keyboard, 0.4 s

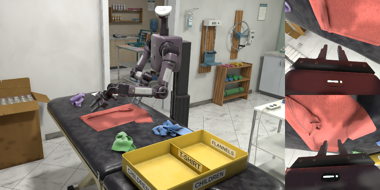R -41 641 1810, -41 83 -38, 77 10 -63, 34. L -328 628 1623, -70 71 9, 37 47 -80, 34. Base. Camera 1576, 0 31 95, 100 -2 0

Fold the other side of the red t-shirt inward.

R> a1 r1 w3 L> a2 w3 B -5 14 -0.4
